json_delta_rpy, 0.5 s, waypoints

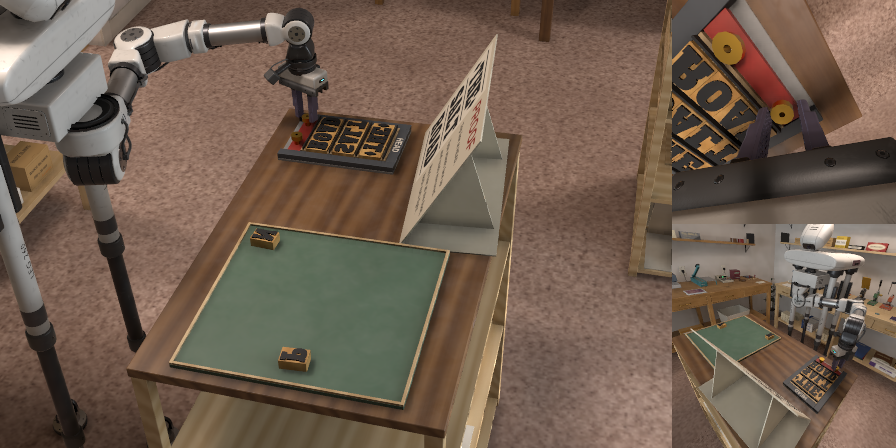R 516 462 48, 1 1 -100, -92 38 -1, 31. Base. Camera 1181 -1363 1226, -25 75 -61, 96 28 -5

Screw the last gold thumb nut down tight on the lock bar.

{"arm": {"position": {"x": -0.4, "y": -0.1, "z": -0.1}, "rotation": {"roll": -0.7, "pitch": 0.1, "yaw": 60.2}}}
